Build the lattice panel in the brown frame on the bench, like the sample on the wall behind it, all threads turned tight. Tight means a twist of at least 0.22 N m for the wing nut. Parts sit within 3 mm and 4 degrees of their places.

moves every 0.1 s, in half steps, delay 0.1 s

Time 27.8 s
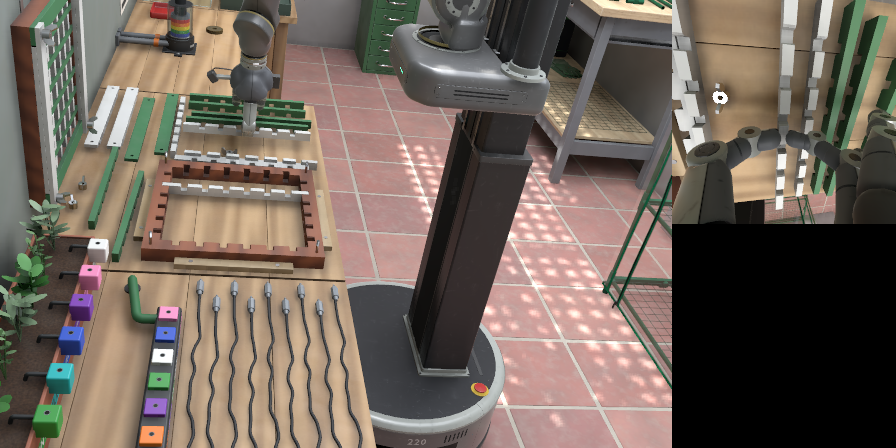C532 R471694650498599513490486599005t500484658i530612667m500512660r470608670e497531623

R498442385502500499500i500499500e554460402
R499468380i500497502e542482404
R499488380502500499500e534500405
R499498380504500499500i500496502e530508407
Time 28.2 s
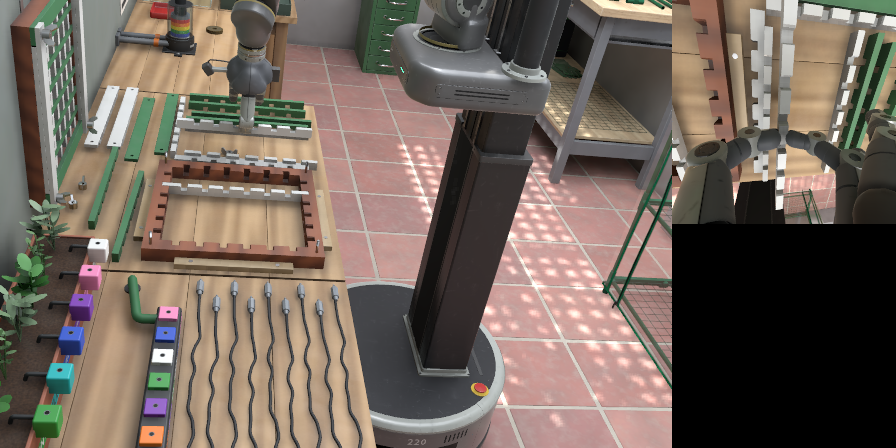C532 R470682626498599514490486598005t500484658i530610668m500512660r470608670e509523603

R500504382504500500500
R499510391503500501500
R499528421
R499544453500500500500
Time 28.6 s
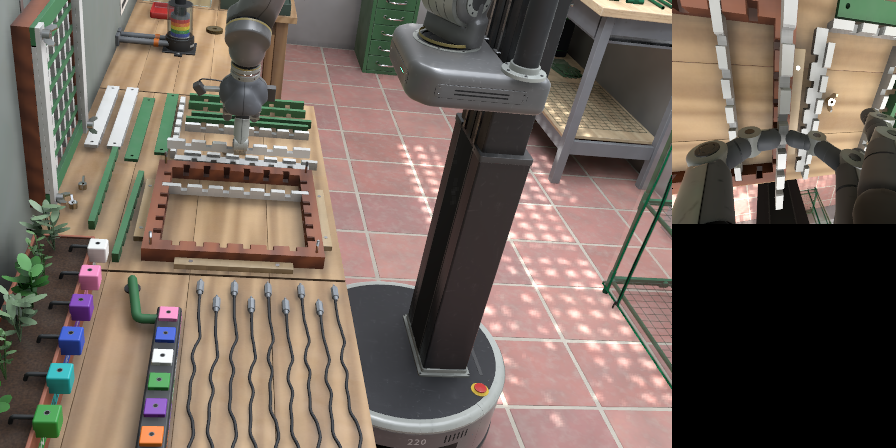C532 R470682600498599517490483598005t500484658i530606671m500512660r470608670e515526584

R498542479
R500530494
R500516500
hold
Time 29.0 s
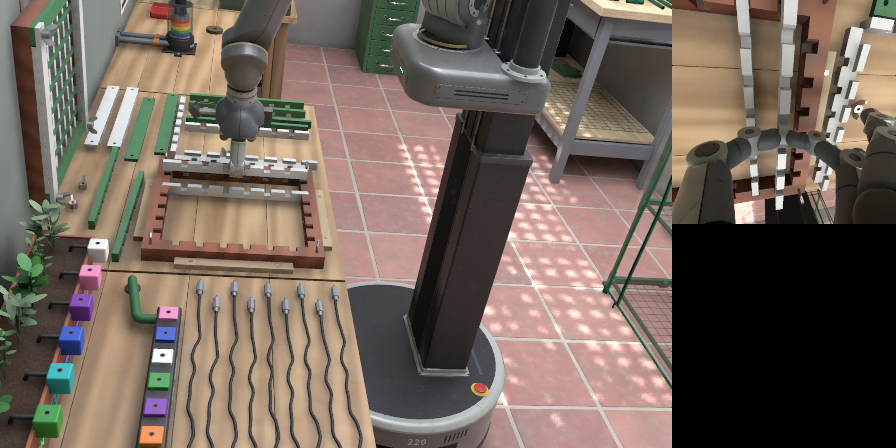C532 R470691594498598518490482598005t500484658i530606671m500512660r470608670e513533577

hold
hold
R504504500
R507510502
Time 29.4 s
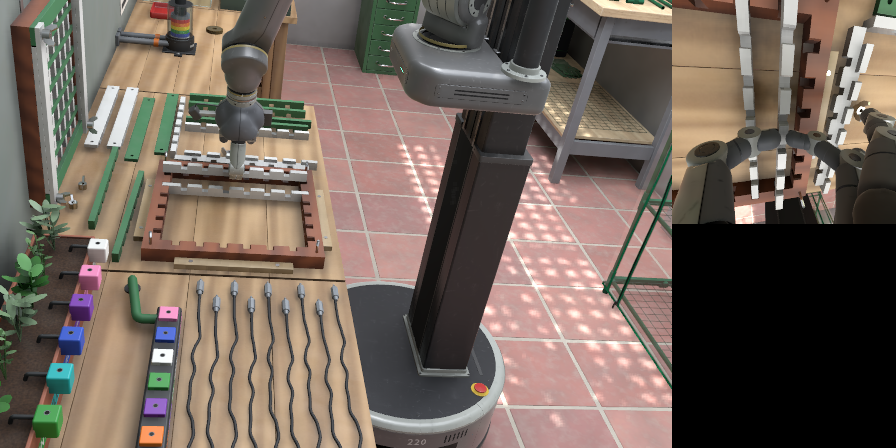C532 R470691594498598517490483598005t500484658i530606671m500512660r470608670e512533578

R507510502
R502506499500498500500
R496504500
R494504500
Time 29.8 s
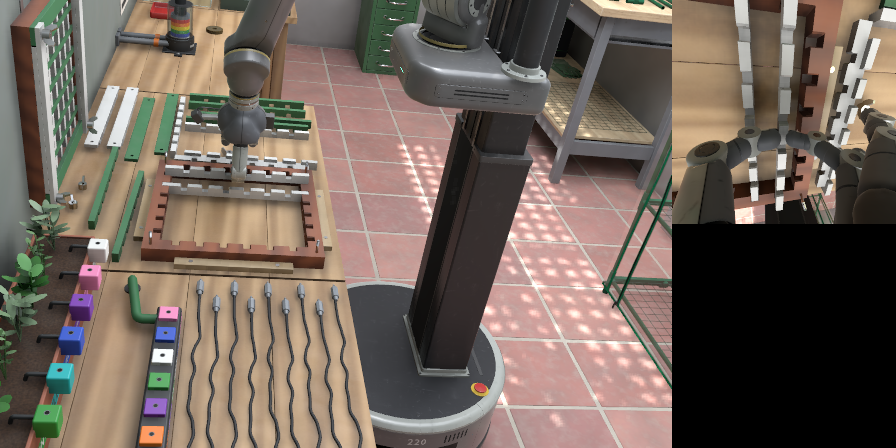C532 R471693594498598517490483598005t500484658i530606671m500512660r470608670e511534577

R498506501497500499500
R501508502493500498500
R501512504487500499500
R501514504482500498500
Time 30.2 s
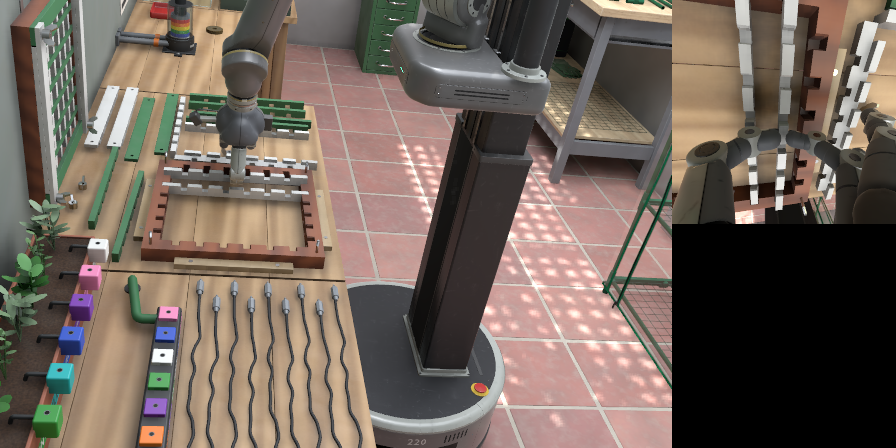C532 R470695594498599515489485598005t500484658i530606671m500512660r470608670e509535580

R499510503485500499500
R500508500489500500500
hold
R500500500497500499500
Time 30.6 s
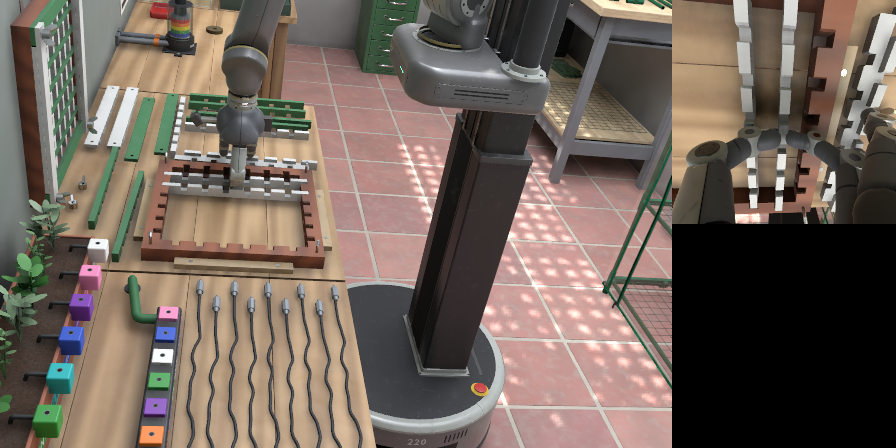C532 R471697594499600505489495599005t500484658i530606671m500512660r470608670e502535592

hold
hold
Rt500502499m500497498r500505497
R500496500t500501500m500499500r500502499
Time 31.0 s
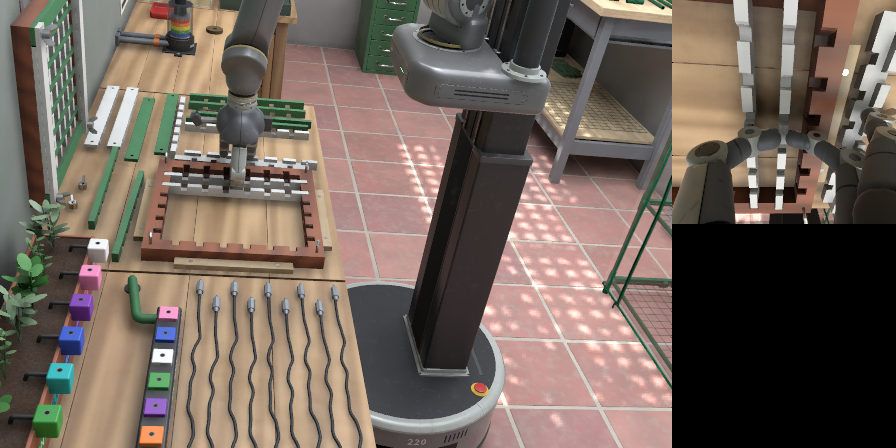C532 R471698594500600503489496599005t500484658i530606671m500512660r470608670e502534593

R500488500t500499500m500501500r500499500
R499482503t500498500m500502500r500498501
R499486520t500496500m500504500r500499501
R499492543t500497500i500509495m500505500r500507496
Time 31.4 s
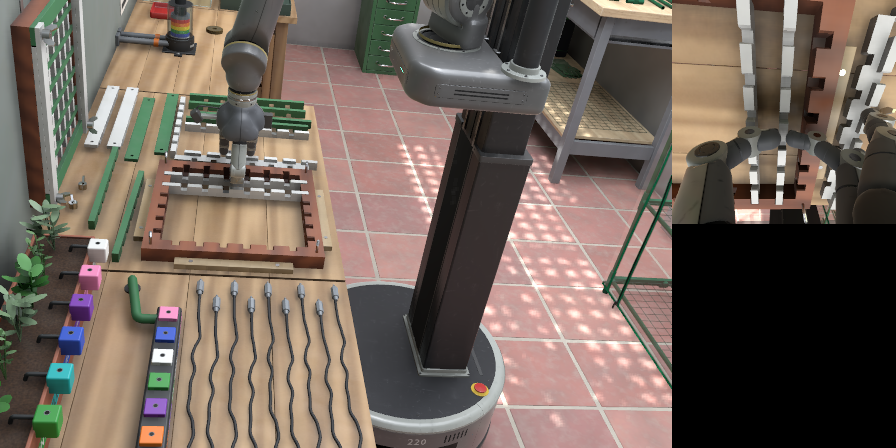C532 R470695594499600503489497599006t500484658i530606671m500513660r470608670e503533594

R499496582i500513491r500512491
R498498612i500514490m500502500r500512490
R500500629i500510492r500509492
R501500635i500507494r500509492
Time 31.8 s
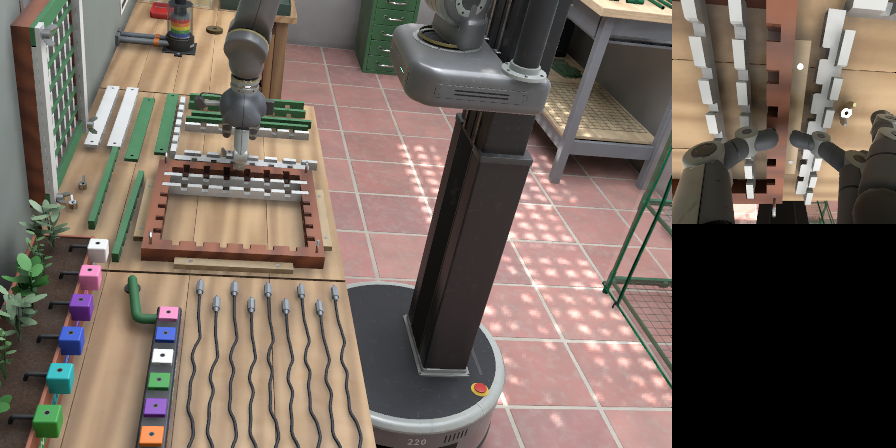C532 R470694611499600504489496599013t500481658i530617663m500517660r470616665e500531606

R498500634r500508493
R498500634i500502498
R499500631r500503497
R499500620i500501499r500503497
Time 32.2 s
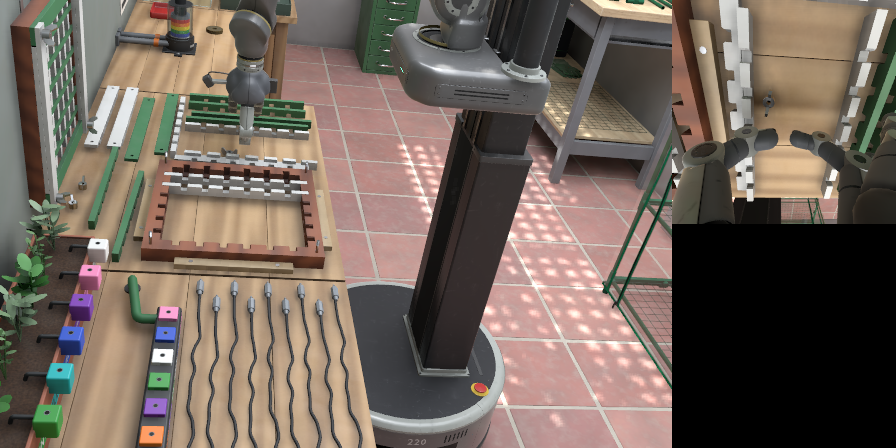C532 R470694641500600503489497599013t500481658i530624658m500517660r470620661e498531630

R500500588
R499498554r500503497e509500539
R500498523e505500519
Rr500503497
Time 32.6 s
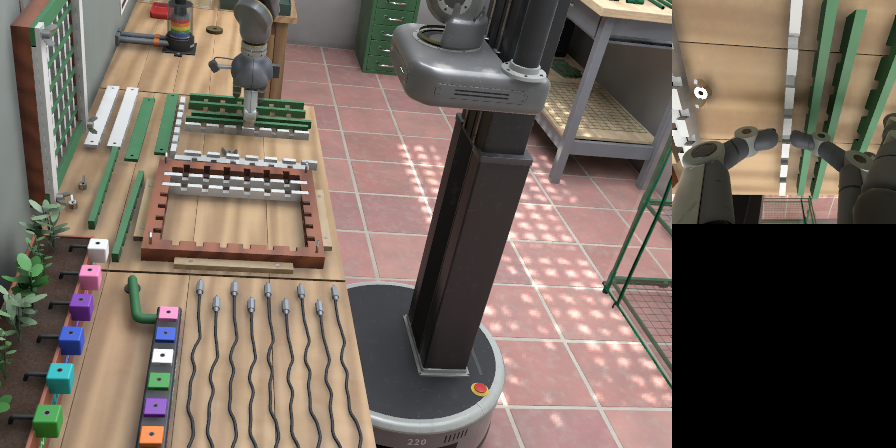C532 R470694661500600503489497599013t500481658i530624657m500517660r470618663e500532646

R500500500r500504497
hold
hold
R500506500r500505496
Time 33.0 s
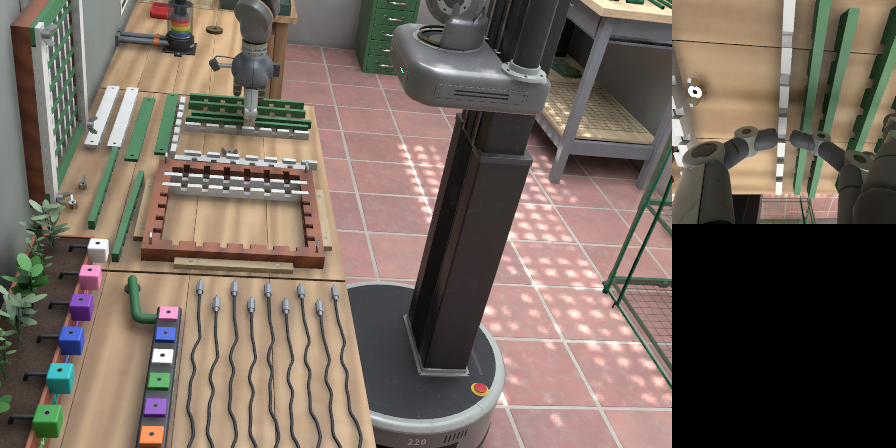C532 R470694662500600503489497599013t500481658i530624657m500517660r470618663e500532646

R500512500r500505496
R500520500500502500500r500504496
R500524500
R500522500r500503497
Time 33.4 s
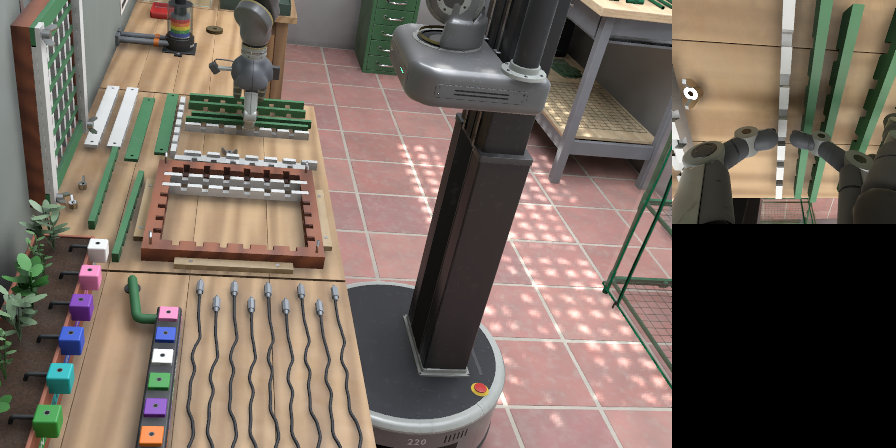C532 R470697662500600503490497599013t500481658i530624657m500517660r470623659e498534646

R500514500r500503497
R500508500
R500502500
hold
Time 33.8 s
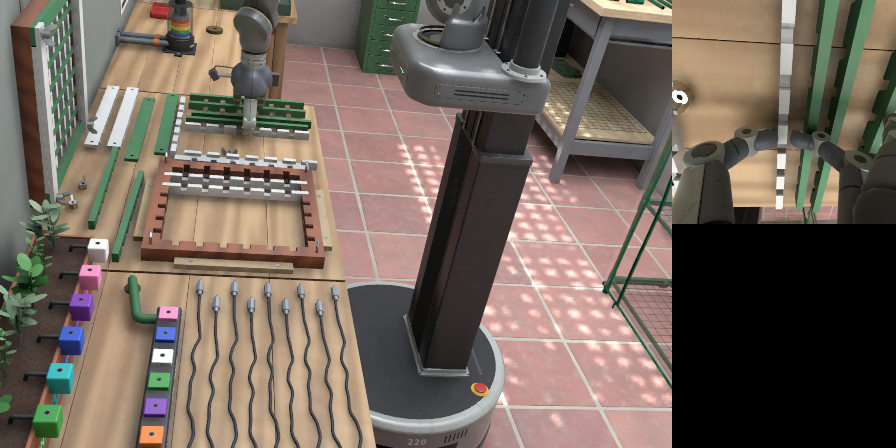C532 R470700662500600503490497599013t500481658i530624657m500517660r470621660e496537647

Rt500504500m500496500
Rt500505500m500495500
Rt500505500m500495500
Rt500504500m500495500
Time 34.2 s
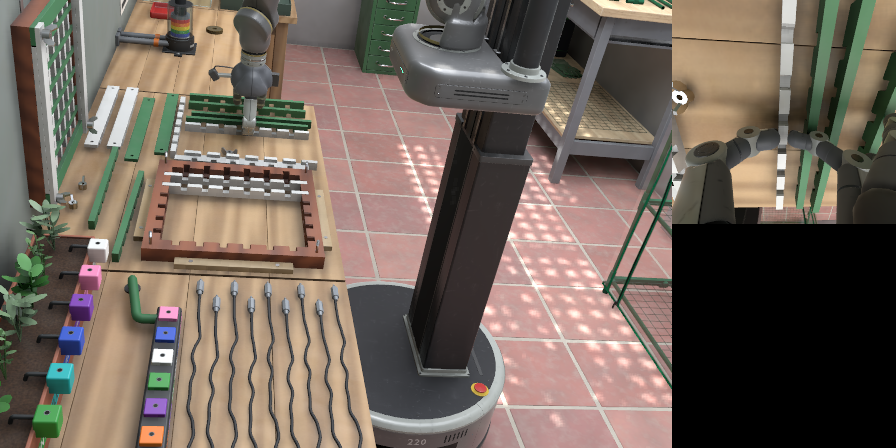C532 R470700662500600504490496599007t500484658i530624657m500514660r470621660e496537647

Rt500499499m500499499
Rt500501498i500496504m500496497r500501499
R500500500i500494505r500498501
R500494500t500502499i500493506m500496499r500496503
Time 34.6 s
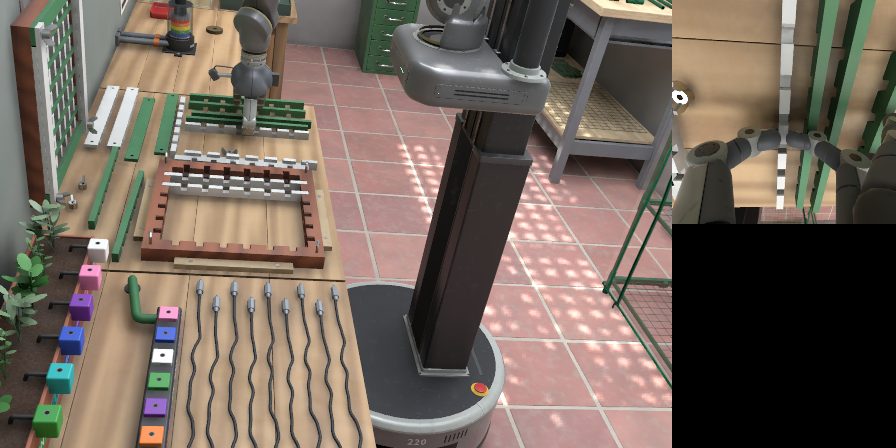C532 R470700662500600503490496599005t500484658i530623658m500512659r470620661e496536647

R500486500i500492506m500497499r500496503
Ri500492506
Rt500503499i500492506r500501499
R500500500i500492505
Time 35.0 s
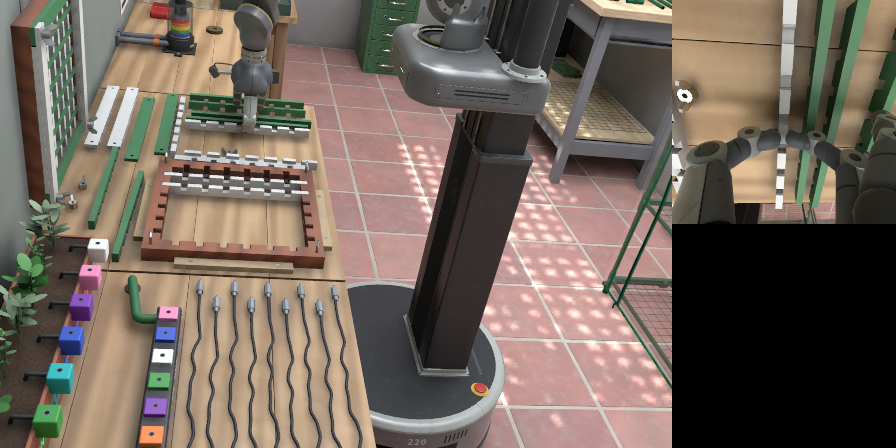C532 R470698662500600504490496599005t500484658i530614666m500512660r470612668e497535647

hold
Ri500496503
R500492494
R500476478
